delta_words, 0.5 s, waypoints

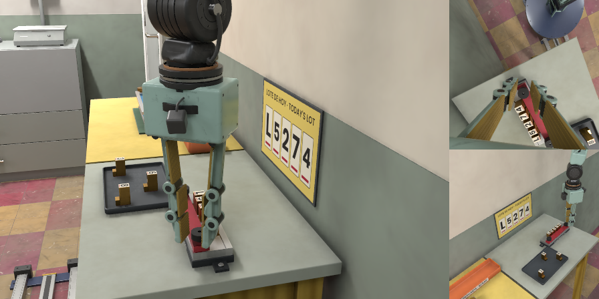R -46 369 626, 0 100 1, -94 0 33, 33. Camera 443, 0 35 94, 100 0 0

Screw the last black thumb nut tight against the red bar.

R right 16 away 30 tipaway 0
